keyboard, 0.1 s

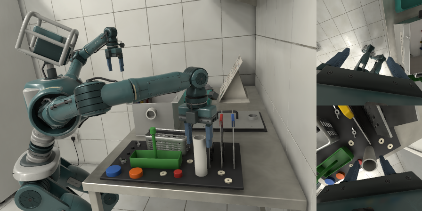R 97 338 718, 0 100 0, 81 0 -59, 58. L -268 162 1441, 0 100 0, 70 0 -72, 110. Base. Camera 464, -3 27 96, 99 10 0

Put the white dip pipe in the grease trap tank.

-
